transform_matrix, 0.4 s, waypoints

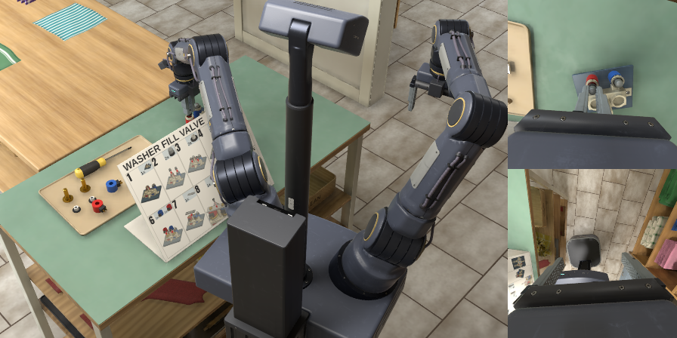R 418 -152 364, 0 0 -100, 0 -100 0, 110. L 423 629 78, 0 0 -100, 99 -15 0, 13. Base. Camera -909 -441 1383, 62 39 -68, 51 -86 -2
right matrix: 1.000 0.000 -0.002 0.418 0.000 -1.000 -0.001 -0.152 -0.002 0.001 -1.000 0.364; gripper: 0.110
left matrix: 0.150 0.989 0.003 0.423 0.989 -0.150 0.000 0.629 0.000 0.003 -1.000 0.078; gripper: 0.013
base: 0.000 0.000 0.000

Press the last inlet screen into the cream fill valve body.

right matrix: 1.000 0.000 -0.001 0.418 0.000 -1.000 0.000 -0.152 -0.001 0.000 -1.000 0.364
left matrix: 0.339 0.941 0.000 0.422 0.941 -0.339 -0.003 0.630 -0.002 0.001 -1.000 0.070; gripper: 0.000
